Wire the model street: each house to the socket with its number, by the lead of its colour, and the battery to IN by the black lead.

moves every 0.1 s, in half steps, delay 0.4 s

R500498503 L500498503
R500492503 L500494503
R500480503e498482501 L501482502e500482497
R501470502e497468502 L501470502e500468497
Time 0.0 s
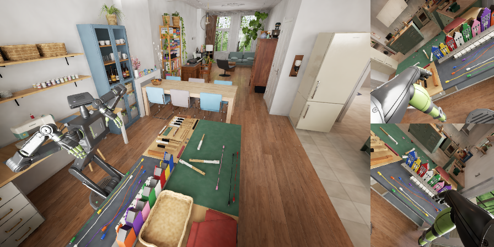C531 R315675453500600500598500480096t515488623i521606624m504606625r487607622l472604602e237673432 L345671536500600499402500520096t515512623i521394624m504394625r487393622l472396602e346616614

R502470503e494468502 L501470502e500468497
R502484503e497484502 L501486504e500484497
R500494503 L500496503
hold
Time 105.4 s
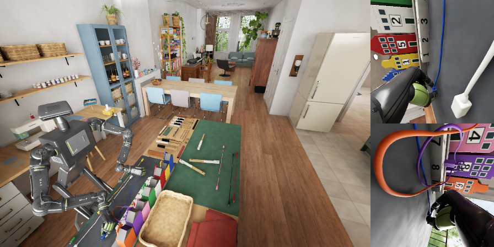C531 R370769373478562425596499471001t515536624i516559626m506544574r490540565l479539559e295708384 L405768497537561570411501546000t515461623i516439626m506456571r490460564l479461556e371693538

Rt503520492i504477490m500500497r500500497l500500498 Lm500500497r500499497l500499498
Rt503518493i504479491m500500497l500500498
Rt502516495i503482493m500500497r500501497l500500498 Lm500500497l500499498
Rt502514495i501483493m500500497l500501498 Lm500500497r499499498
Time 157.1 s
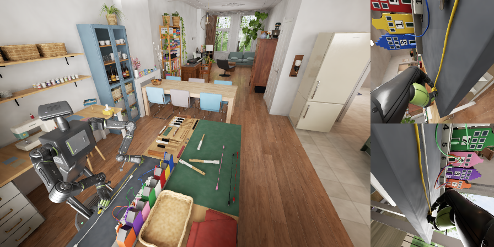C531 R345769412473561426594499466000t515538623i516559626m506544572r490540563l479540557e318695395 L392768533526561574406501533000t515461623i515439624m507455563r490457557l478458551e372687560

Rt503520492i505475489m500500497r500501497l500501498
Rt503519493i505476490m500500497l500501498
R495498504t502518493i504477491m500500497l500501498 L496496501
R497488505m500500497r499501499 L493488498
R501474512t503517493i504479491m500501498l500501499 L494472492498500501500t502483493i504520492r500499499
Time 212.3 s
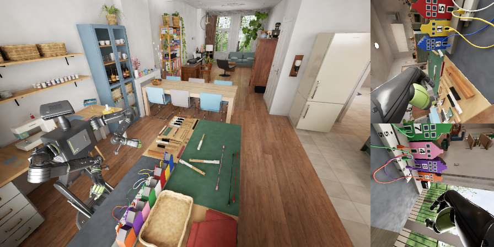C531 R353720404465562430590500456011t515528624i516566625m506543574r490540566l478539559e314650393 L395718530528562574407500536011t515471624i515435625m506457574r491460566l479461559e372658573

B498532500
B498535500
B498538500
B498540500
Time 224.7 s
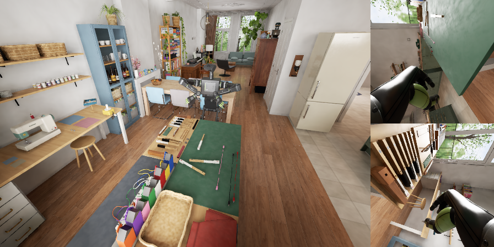C531 R507719764429562535456500410011t515528624i516566625m506543574r490540566l478539559e495650804 L633718723574562472535500594011t515471624i515435625m506457574r491460566l479461559e676658747

B500565501
B500564501
B500562501
B499561501
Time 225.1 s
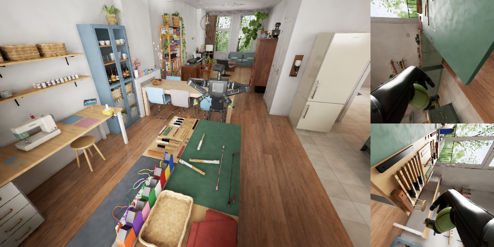C531 R536719755429562534456500410011t515528624i516566625m506543574r490540566l478539559e523650795 L662718714574562473535500594011t515471624i515435625m506457574r491460566l479461559e705658738

B499558501
B500555501
B500552501
B500550501
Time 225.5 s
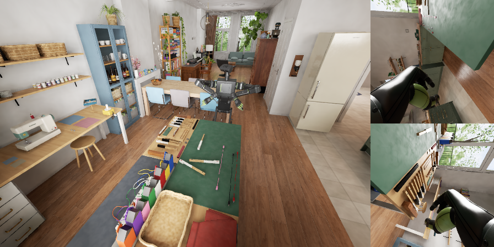C531 R563719746429562534457500410011t515528624i516566625m506543574r490540566l478539559e550650786 L689718705574562473534500594011t515471624i515435625m506457574r491460566l479461559e732658730

B500547501
B500543501
B500539501
B500536500
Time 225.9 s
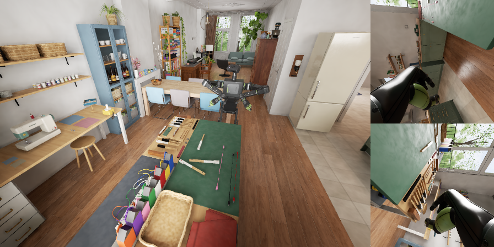C531 R586719738429561534457500410011t515528624i516566625m506543574r490540566l478539559e574650778 L713718698574562473534500594011t515471624i515435625m506457574r491460566l479461559e755658723

B500532500
B500528500
B500523501
B500519501
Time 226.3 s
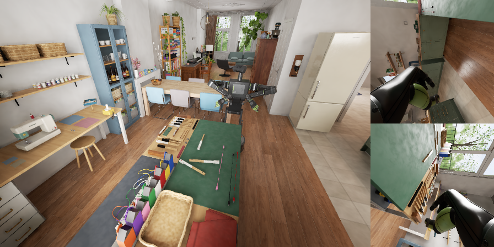C531 R605719732429561534457500410011t515528624i516566625m506543574r490540566l478539559e592650772 L732718693574562473534500594011t515471624i515435625m506457574r491460566l479461559e774658717

B500515500
B500511500
B500506500
B500503499
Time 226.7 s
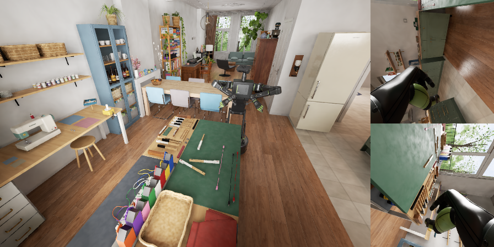C531 R617719728429561534457500410011t515528624i516566625m506543574r490540566l478539559e604650768 L743718689574562473534500594011t515471624i515435625m506457574r491460566l479461559e786658714

B500504495
B500508490
B500514483
B501519475
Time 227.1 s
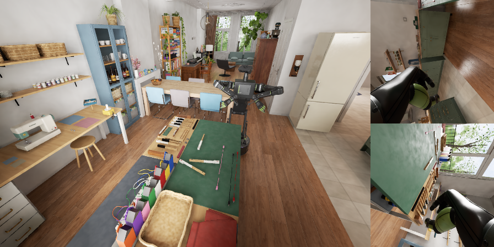C531 R622719727429561534457500410011t515528624i516566625m506543574r490540566l478539559e609650767 L748718687574562473534500594011t515471624i515435625m506457574r491460566l479461559e790658712

B501525468
B501529462
B501534456
B502538450
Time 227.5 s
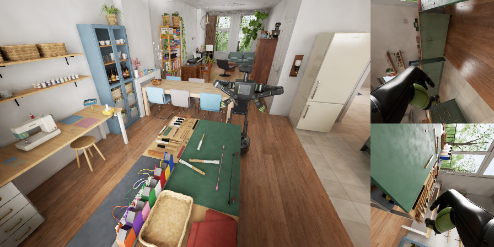C531 R621720729430562536455500411011t515528624i516566625m506543574r490540566l478539559e610650769 L747718686573561471536500593011t515471624i515435625m506457574r491460566l479461559e791658709

B502543445
B502546440
B503550436
B504553431
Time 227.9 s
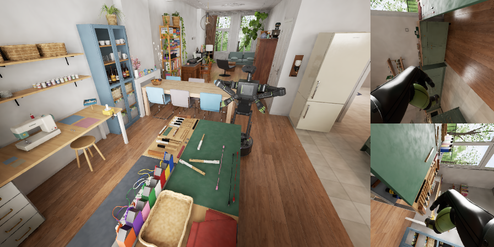C531 R624719736434562543445500416011t515528624i516566625m506543574r490540566l478539559e618650777 L744718679570562463547500589011t515471624i515435625m506457574r491460566l479461559e790658698

B504556427
B504559424
B504561421
B505563418
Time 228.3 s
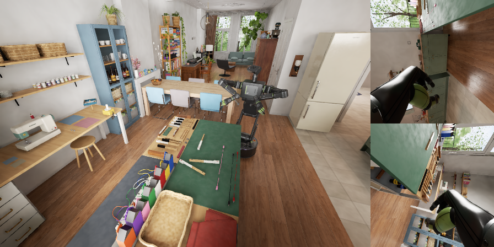C531 R630719747443562554431500427011t515528624i516566625m506543574r490540566l478539559e631650788 L739718669562562451562500579011t515471624i515435625m506457574r491460566l479461559e787658679

B505564417
B505565416
B505565415
B505565415
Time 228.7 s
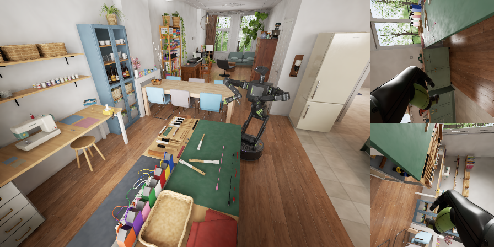C531 R641719758457562566416500445011t515528624i516566625m506543574r490540566l478539559e651650798 L728718658549562439578500563011t515471624i515435625m506457574r491460566l479461559e778658657

B505565416
B505564417
B505562419
B505561421
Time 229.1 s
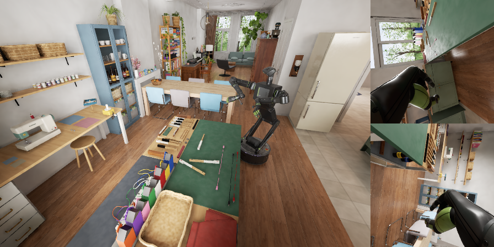C531 R655719768475562575405500468011t515528624i516566625m506543574r490540566l478539559e675650804 L715718649532562428591500541011t515471624i515435625m506457574r491460566l479461559e762658636

B504559423
B504556426
B504553431
B503551435
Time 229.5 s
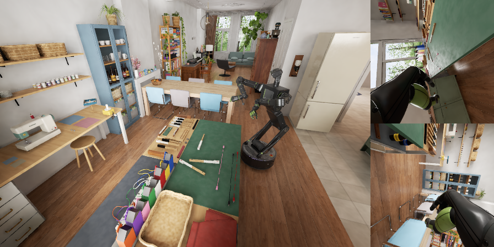C531 R671719773494562579400500493011t515528624i516566625m506543574r490540566l478539559e699650804 L699718643513562423599500517011t515471624i515435625m506457574r491460566l479461559e742658619

B502547439
B502543444
B502538450
B501534456
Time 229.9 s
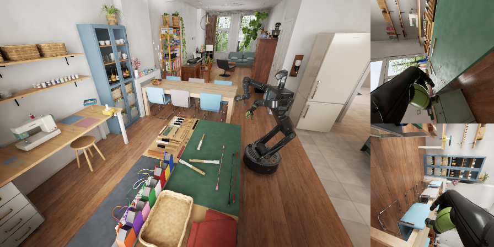C531 R686719775512562578401500515011t515528624i516566625m506543574r490540566l478539559e720650798 L685718642496562422600500495011t515471624i515435625m506457574r491460566l479461559e720658609

B501529462
B501525468
B501520475
B500514481
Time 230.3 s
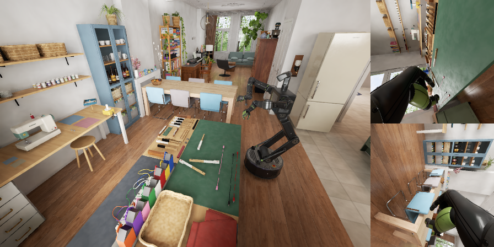C531 R698719774525561575405500532011t515528624i516566625m506543574r490540566l478539559e736650791 L673718643482562423597500478011t515471624i515435625m506457574r491460566l479461559e703658604

B500509488
hold
hold
hold
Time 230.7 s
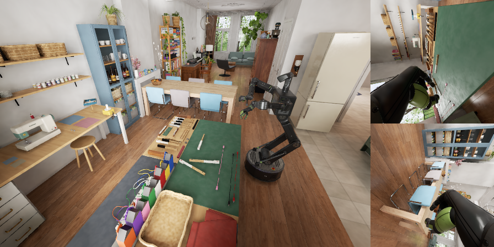C531 R704719772532561572409500541011t515528624i516566625m506543574r490540566l478539559e744650786 L667718645475562426595500468011t515471624i515435625m506457574r491460566l479461559e692658603

hold
hold
hold
hold
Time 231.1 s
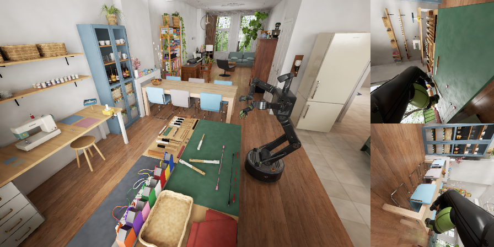C531 R706719772534562571410500543011t515528624i516566625m506543574r490540566l478539559e745650785 L666718645473562426594500466011t515471624i515435625m506457574r491460566l479461559e690658603

B500504500
B500508500
B500513500
B501517500
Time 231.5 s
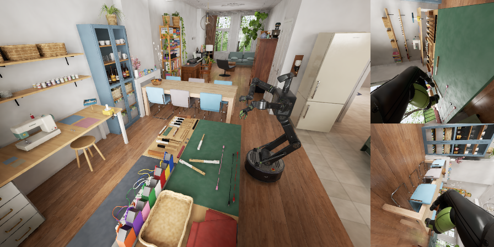C531 R706719772534562571410500543011t515528624i516566625m506543574r490540566l478539559e745650785 L666718645473562426594500466011t515471624i515435625m506457574r491460566l479461559e690658603

B501522500
B501526500
B501530499
B501533499
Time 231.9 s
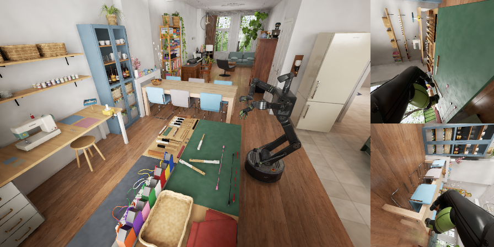C531 R705720770534562571410500543011t515528624i516566625m506543574r490540566l478539559e744650782 L665718643473562426594500466011t515471624i515435625m506457574r491460566l479461559e689658600

B501537500
B501541500
B501545499
B502548499
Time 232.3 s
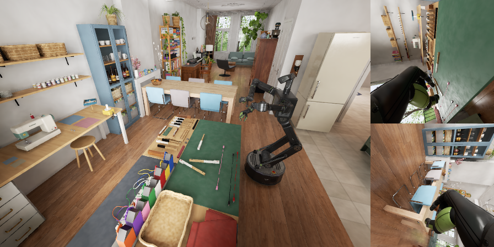C531 R701719759534562571410500543011t515528624i516566625m506543574r490540566l478539559e741650771 L661718633473562426594500466011t515471624i515435625m506457574r491460566l479461559e686658590

B502551500
B502554500
B502557500
B502559499
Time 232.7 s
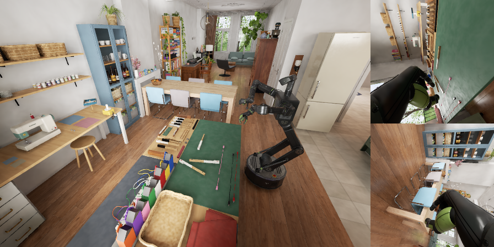C531 R696720743534562571410500543011t515528624i516566625m506543574r490540566l478539559e735650755 L656718617473562426594500466011t515471624i515435625m506457574r491460566l479461559e680658574

B502561499
B502564499
B502566500
B502567500
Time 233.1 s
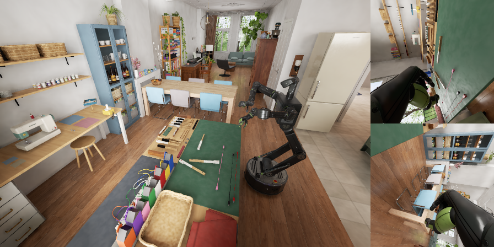C531 R688719721534562571410500543011t515528624i516566625m506543574r490540566l478539559e727650733 L648718595473562426594500466011t515471624i515435625m506457574r491460566l479461559e672658552

B502567500
B502568499
B502569499
B502570499
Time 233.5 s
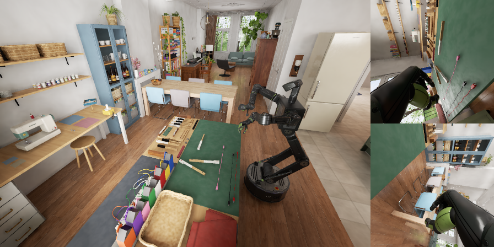C531 R679719695534562571410500543011t515528624i516566625m506543574r490540566l478539559e719650707 L638718569473562426594500465011t515471624i515435625m506457574r491460566l479461559e663658526

B502570500
B502570499
B502569499
B502567499
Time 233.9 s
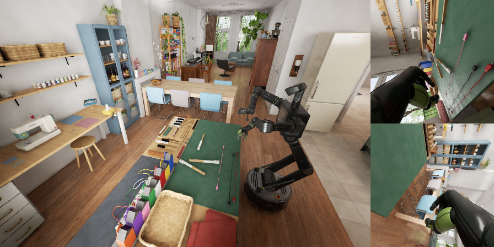C531 R669719667534562571410500544011t515528624i516566625m506543574r490540566l478539559e709650679 L628718541473562426594500465011t515471624i515435625m506457574r491460566l479461559e653658498

B503566500
B503565500
B502564499
B501562499
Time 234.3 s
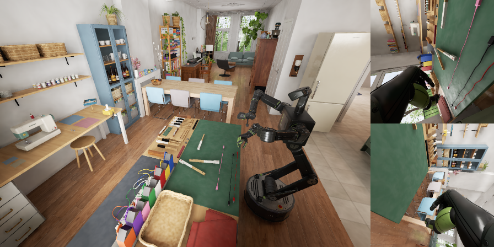C531 R659719639535561571410500544011t515528624i516566625m506543574r490540566l478539559e699650651 L618718512473562426594500465011t515471624i515435625m506457574r491460566l479461559e642658470

B502560500
B502557500
B502554499
B501551499
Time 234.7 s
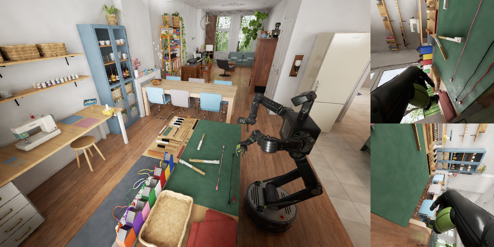C531 R649719612535562571410500544011t515528624i516566625m506543574r490540566l478539559e689650624 L608718486472562426594500465011t515471624i515435625m506457574r491460566l479461559e632658443

B501548500
B501545500
B502542500
B502538499
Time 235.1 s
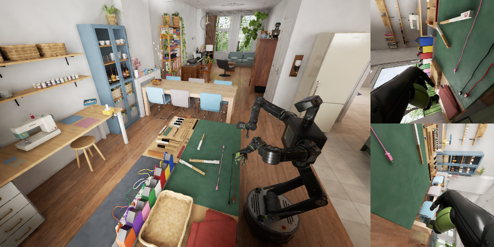C531 R641719589535561571410500544011t515528624i516566625m506543574r490540566l478539559e681650601 L600718462472562427594500465011t515471624i515435625m506457574r491460566l479461559e624658420

B501534499
B501530500
B501526500
B501521500
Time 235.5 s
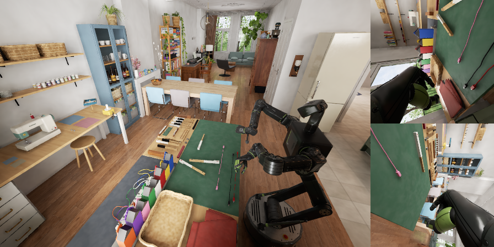C531 R635719570535561571410500544011t515528624i516566625m506543574r490540566l478539559e674650582 L593718444472562427594500465011t515471624i515435625m506457574r491460566l479461559e617658401

B500517500
B500513500
B500509500
hold
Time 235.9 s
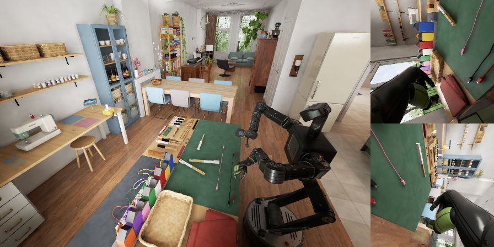C531 R630719557535561571410500544011t515528624i516566625m506543574r490540566l478539559e670650570 L588718431472562427594500465011t515471624i515435625m506457574r491460566l479461559e612658389

hold
hold
R504510502 L504510505e498494514
R503526500 L502526503e496494521
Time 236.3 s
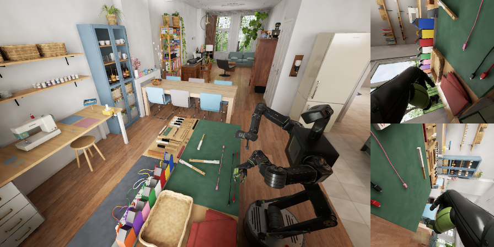C531 R628719552535561571410500544011t515528624i516566625m506543574r490540566l478539559e668650564 L586718426472562427594500465011t515471624i515435625m506457574r491460566l479461559e610658383

R504548502 L502546506500498500500e491512527
R505566503 L503566510500496500500e487536536
R504584505 L504582515500496500500e487556541
R505594506 L504592518500496500500e488564543
